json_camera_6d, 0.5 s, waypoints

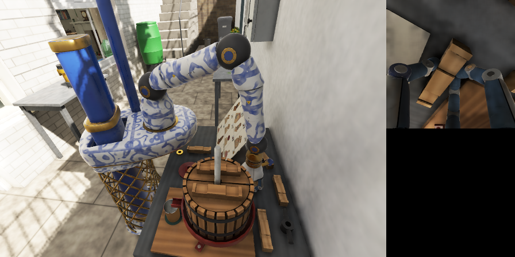R 250 257 773, 8 81 59, -16 59 -79, 21, tips 0 -27 146, 6 13 141, -7 13 141. Base. Camera 701, -8 -81 -58
{"arm": {"position": [0.250, 0.257, 0.773], "rotation": [0.985, 0.032, -0.171, -0.157, 0.590, -0.792], "gripper": 0.021, "thumb": [0.000, -0.027, 0.146], "index": [0.006, 0.013, 0.141], "middle": [-0.007, 0.013, 0.141]}, "base": [0.000, 0.000, 0.000]}

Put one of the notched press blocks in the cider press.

{"arm": {"position": [0.244, 0.199, 0.725], "rotation": [0.967, 0.086, -0.242, -0.245, 0.587, -0.772], "gripper": 0.007, "thumb": [0.000, -0.002, 0.135], "index": [-0.003, -0.002, 0.132], "middle": [0.002, -0.002, 0.132]}, "base": [0.000, 0.000, 0.000]}
